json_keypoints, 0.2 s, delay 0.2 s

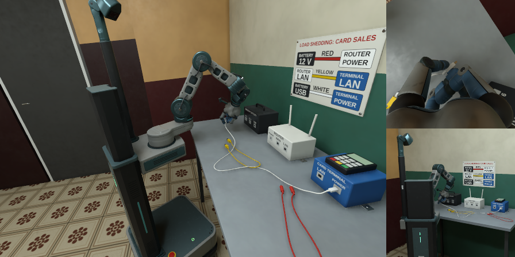R 522 -48 67, 4 50 -86, 93 -35 -16, 1, tips 0 -17 157, -23 0 97, 0 3 150, 15 0 128. Base. Camera -264 -824 497, 51 77 -39, 81 -58 -10
{"arm": {"points": [517.3, -107.8, 170.4, 512.8, -43.9, 68.4, 532.1, -51.1, 65.1], "thumb": [0.0, -17.1, 157.4], "index": [-22.6, 0.0, 96.7], "middle": [0.0, 2.7, 149.7], "ring": [15.3, 0.0, 128.1]}, "base": [0.0, 0.0, 0.000]}

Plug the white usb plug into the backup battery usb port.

{"arm": {"points": [507.5, -98.4, 182.7, 522.1, -60.4, 69.3, 539.1, -70.9, 69.8], "thumb": [0.0, 4.7, 143.7], "index": [-23.4, 0.0, 98.7], "middle": [0.0, -12.7, 139.5], "ring": [18.4, 0.0, 125.1]}, "base": [-0.1, 0.0, 0.000]}
